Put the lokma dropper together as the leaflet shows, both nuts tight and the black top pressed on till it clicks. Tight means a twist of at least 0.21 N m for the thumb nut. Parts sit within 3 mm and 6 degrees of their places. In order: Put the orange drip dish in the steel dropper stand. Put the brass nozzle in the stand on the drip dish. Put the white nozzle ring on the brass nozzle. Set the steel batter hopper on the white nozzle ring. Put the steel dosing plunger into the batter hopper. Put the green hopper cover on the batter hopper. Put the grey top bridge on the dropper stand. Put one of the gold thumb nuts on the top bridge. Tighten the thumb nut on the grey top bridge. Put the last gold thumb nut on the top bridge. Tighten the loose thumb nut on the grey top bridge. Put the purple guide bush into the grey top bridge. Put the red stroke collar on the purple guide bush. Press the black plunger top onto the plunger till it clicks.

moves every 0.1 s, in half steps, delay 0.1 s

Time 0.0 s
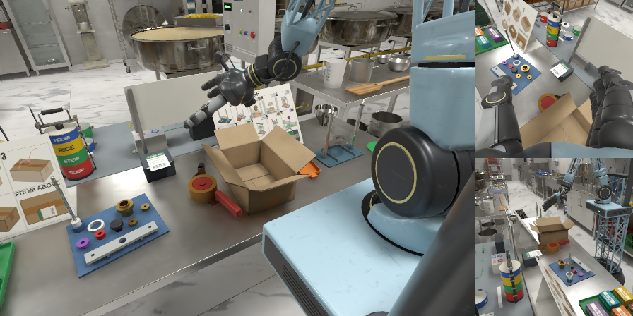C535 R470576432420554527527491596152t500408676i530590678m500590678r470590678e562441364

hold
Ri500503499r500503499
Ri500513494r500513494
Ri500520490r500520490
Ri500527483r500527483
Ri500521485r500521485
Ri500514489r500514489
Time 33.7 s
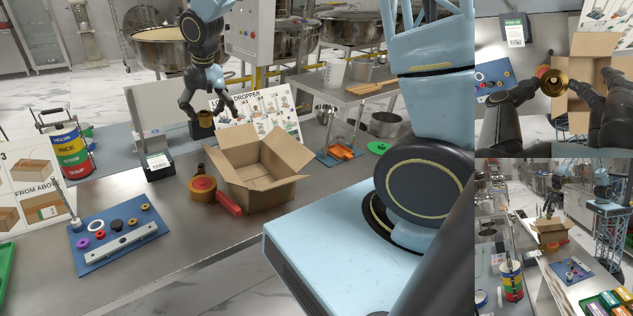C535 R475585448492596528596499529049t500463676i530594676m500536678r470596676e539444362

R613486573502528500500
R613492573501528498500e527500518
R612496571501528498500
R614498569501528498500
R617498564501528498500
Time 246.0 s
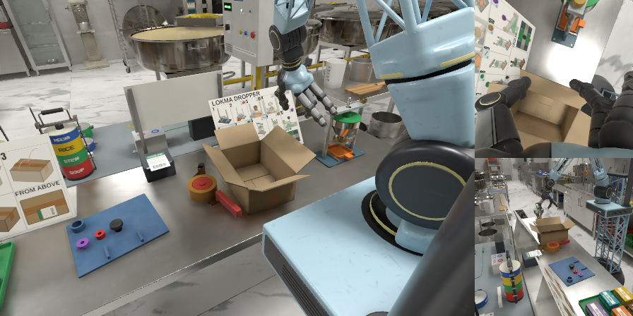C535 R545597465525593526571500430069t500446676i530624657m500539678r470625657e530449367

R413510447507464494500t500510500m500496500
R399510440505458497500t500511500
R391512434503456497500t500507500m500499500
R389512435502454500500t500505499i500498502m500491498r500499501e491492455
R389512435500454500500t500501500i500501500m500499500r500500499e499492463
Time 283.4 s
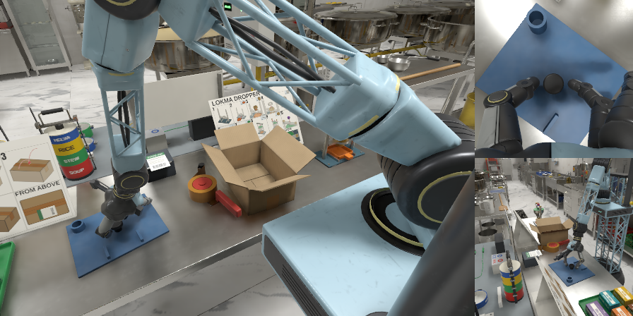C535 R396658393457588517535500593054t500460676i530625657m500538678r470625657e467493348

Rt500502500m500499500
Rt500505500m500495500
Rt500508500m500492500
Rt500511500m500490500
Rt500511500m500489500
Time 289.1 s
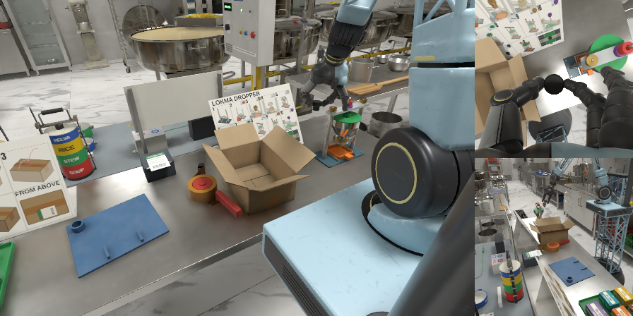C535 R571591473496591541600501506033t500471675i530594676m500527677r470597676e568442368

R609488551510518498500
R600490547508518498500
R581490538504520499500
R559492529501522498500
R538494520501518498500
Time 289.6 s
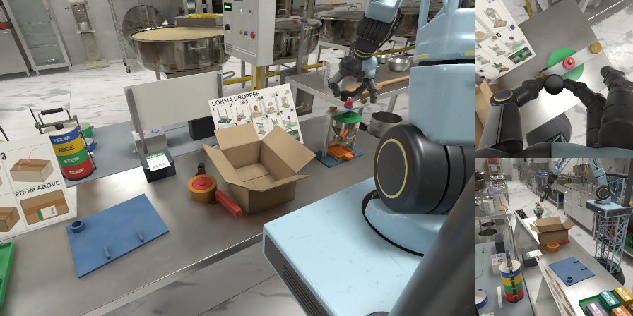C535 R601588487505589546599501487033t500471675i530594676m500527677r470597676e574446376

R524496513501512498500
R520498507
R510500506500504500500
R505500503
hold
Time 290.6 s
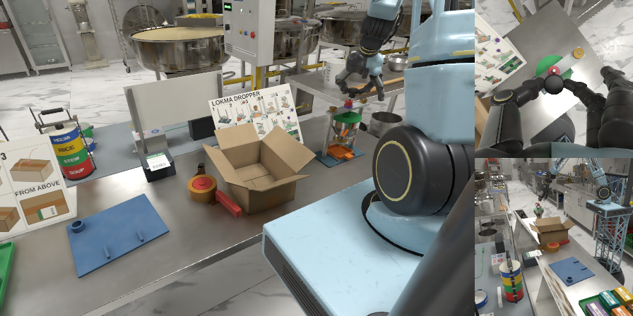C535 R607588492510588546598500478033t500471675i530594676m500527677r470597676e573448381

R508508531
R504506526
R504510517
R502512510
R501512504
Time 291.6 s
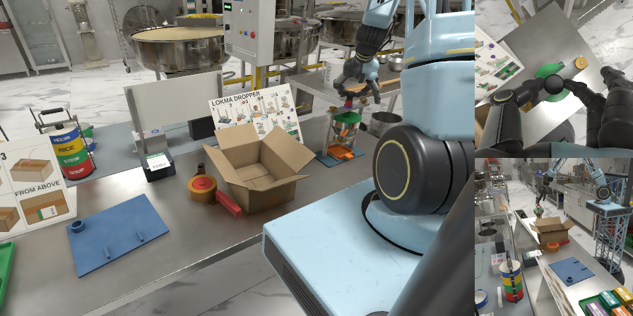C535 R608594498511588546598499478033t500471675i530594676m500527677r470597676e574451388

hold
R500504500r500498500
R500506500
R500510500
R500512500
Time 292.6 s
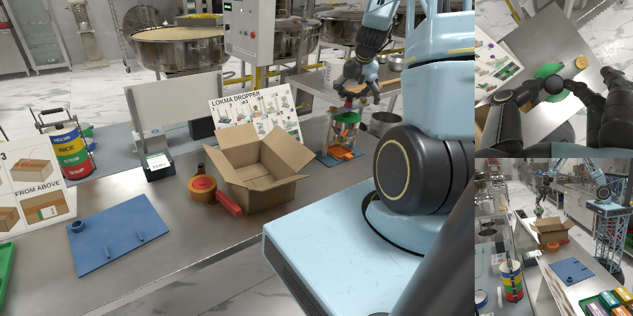C535 R608595498511588547598499478032t500472675i530594676m500527677r470594676e574452389

R500510500
R500502500
R500498500
R500494500
R500492500
R500492500
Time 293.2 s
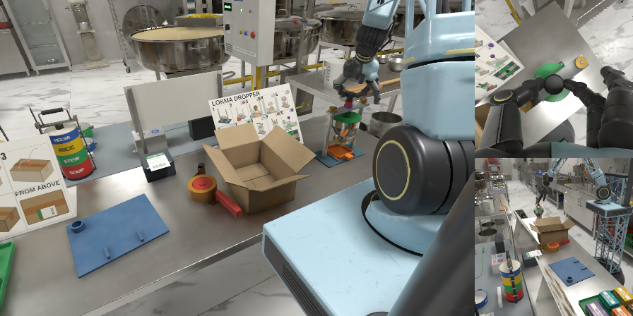C535 R608594498511588546598499478032t500471675i530594676m500527677r470594676e574452388

R498494500e509498496
Re510498498
hold
hold
hold
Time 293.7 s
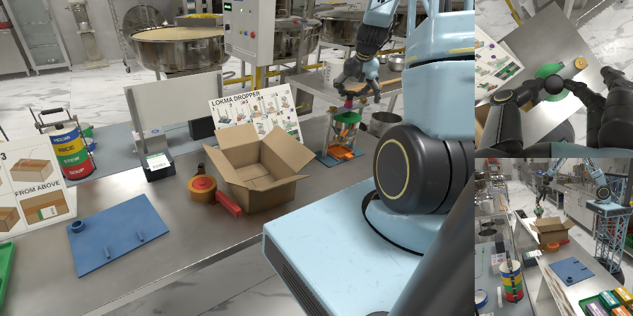C535 R608593498511588546598499478033t500471675i530594676m500527677r470594676e575451388

hold
R500504500
R500510500
hold
R500502500
hold
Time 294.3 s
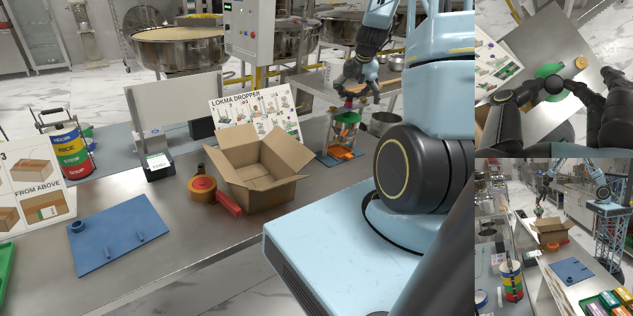C535 R608594498511588546598499478033t500471675i530594676m500527677r470594676e575452388

hold
Rt500510497m500484495
Rt500501500m500499500
Rt500499500m500501500
hold
Rt500499500
Rt500499500i500502499m500501500r500502499
Rt500495500i500504498m500504500r500504498
Rt500489500i500516491m500509500r500514493
Rt500489500i500520489m500509500r500522488
Rt500493500i500517490r500520488
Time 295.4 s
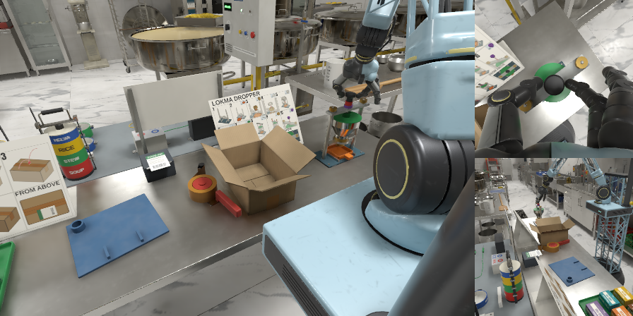C535 R608595498511588546598499478049t500463676i530604671m500535678r470603672e575452388

Ri500515490r500514490
Ri500510492r500508493
R500490500r500506495
R500474498i500503498
R497460488i500505496
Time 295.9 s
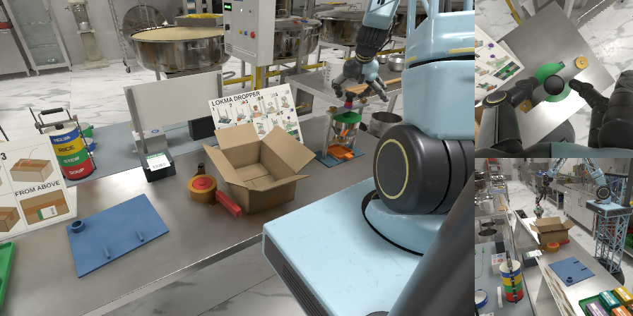C535 R608593498511588546598499478058t500459675i530620661m500540678r470624658e575451387

R494454475i500504496
R491450457
R486454435
R483454422
R482456418
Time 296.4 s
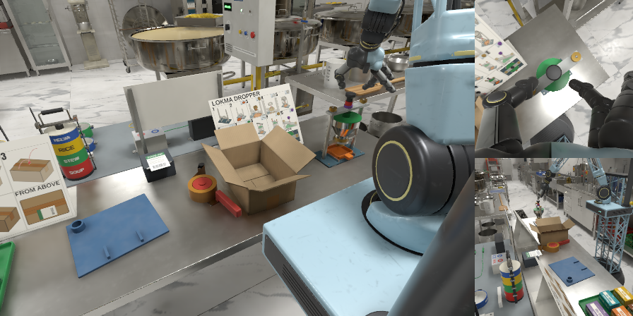C535 R606581487511588547598499478058t500458675i530625657m500540678r470625657e571443369

R485458421
R486462427
R488468441
R490478459
R494488477
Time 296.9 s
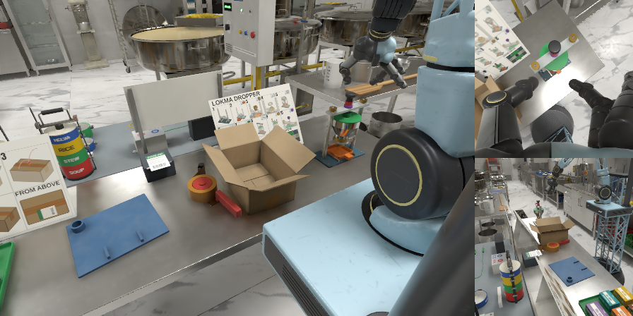C535 R602571469511588547598499478058t500458675i530625657m500540678r470625657e570438351

hold
hold
hold
hold
hold
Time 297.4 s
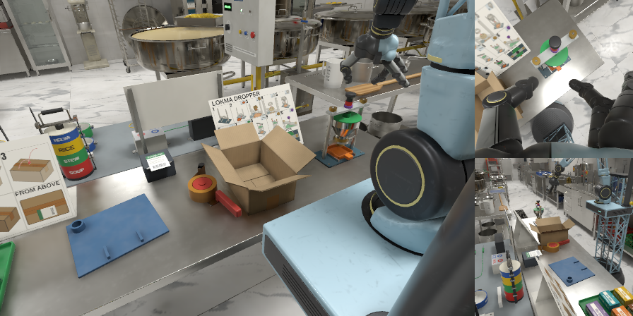C535 R601570466511588546598499478058t500458675i530625657m500540678r470625657e571437347

hold
hold
hold
hold
hold
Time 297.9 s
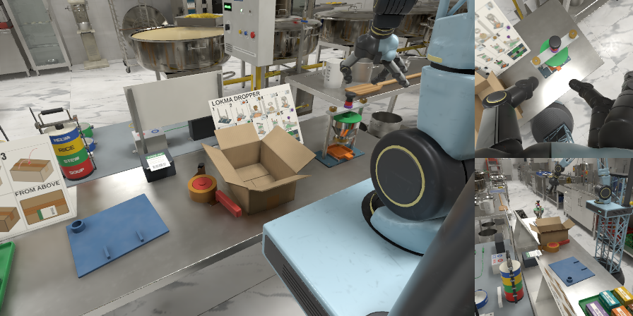C535 R601570466511588546598499478058t500458675i530625657m500540678r470625657e571437347

hold
hold
hold
hold
hold
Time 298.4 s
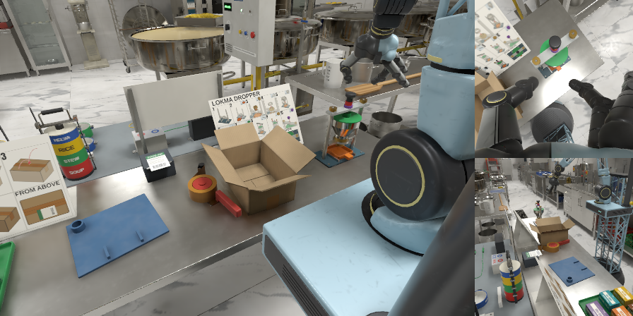C535 R601570466511588546598499478058t500458675i530625657m500540678r470625657e571437347

done
